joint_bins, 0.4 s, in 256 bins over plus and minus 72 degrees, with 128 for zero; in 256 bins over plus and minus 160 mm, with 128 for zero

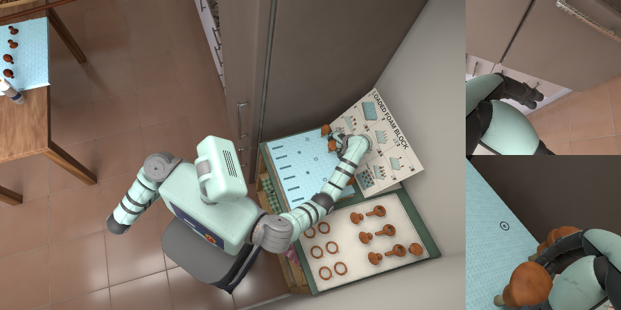R joints 51 25 5 67 86 -110 -12, 604 -244 961, 0 0 -100, 57 82 1, 46, tips 13 9 104, 20 68 105, 6 68 105. L joints -57 17 0 109 6 0 -6, 83 384 692, 17 29 -94, -98 8 -16, 81, tips 13 10 103, 18 -89 104, 3 -90 105. Torso joints 286. Base. Camera -155 -249 2216, 33 26 -91, 57 -82 -3

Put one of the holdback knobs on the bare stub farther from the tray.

128 128 128 128 128 129 127 99 127 121 129 129 131 128 128 132 129 128 128 128 128 128 128 128 255 128 128 128 128 128 128 128 128 128 128 128 128 128
